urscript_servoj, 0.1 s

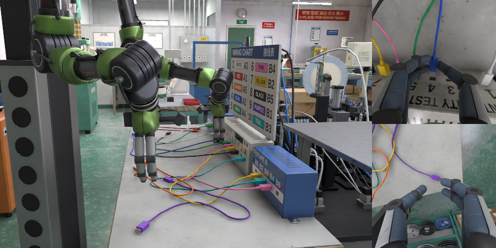R joints 37 -12 104 31 -114 52, 332 -347 132, 7 -5 -100, 11 -99 6, 28, tips 0 -23 145, 12 21 146, -12 22 147. L joints -7 4 76 -33 -93 -68, 458 224 59, 1 -7 -100, -22 97 -7, 9, tips 0 12 144, 12 -14 146, -12 -14 146. Torso joints 816. Base. Camera 497 -982 383, -13 97 -22, 99 13 0
servoj([0.6477, -0.2008, 1.8137, 0.5327, -1.9945, 0.9133]) # right
rq_move(198) # right
set_thumb([0.000, -0.023, 0.145]) # right
set_index([0.012, 0.021, 0.146]) # right
set_middle([-0.012, 0.022, 0.147]) # right
servoj([-0.1246, 0.0680, 1.3211, -0.5793, -1.6248, -1.1853]) # left
rq_move(236) # left
set_thumb([0.000, 0.012, 0.144]) # left
set_index([0.012, -0.014, 0.146]) # left
set_middle([-0.012, -0.014, 0.146]) # left
set_torso([0.816])
set_base([0.000, 0.000, 0.0000])

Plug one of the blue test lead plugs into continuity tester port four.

set_middle([-0.012, 0.023, 0.147]) # right
servoj([-0.1167, 0.0941, 1.2873, -0.5842, -1.6140, -1.1867]) # left
rq_move(255) # left
set_thumb([0.000, -0.011, 0.131]) # left
set_index([0.012, 0.011, 0.134]) # left
set_middle([-0.012, 0.011, 0.134]) # left
